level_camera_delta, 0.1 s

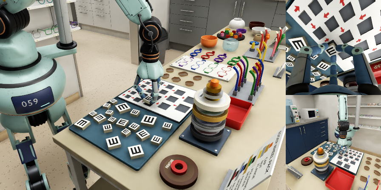R 19 443 707, -1 100 0, 98 1 -19, 27, tips 0 -24 147, 13 8 143, -22 13 147. Base. Camera 485, -1 52 85, 100 2 0

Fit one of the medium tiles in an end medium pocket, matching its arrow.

R500505500500500500485t500510497i499499500m509488495 B500500500
